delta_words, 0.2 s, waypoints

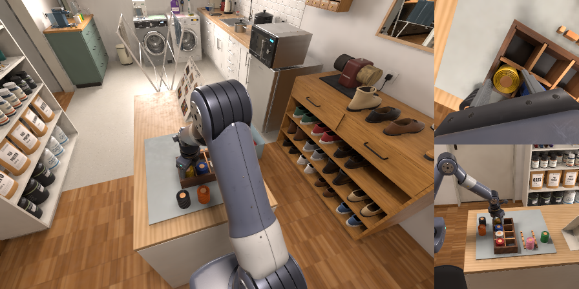R -131 663 511, -15 98 8, 47 0 88, 66. Base. Camera 749, 0 70 71, 100 0 0

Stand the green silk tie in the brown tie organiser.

R up 24 away 3 cw 1 B500500500
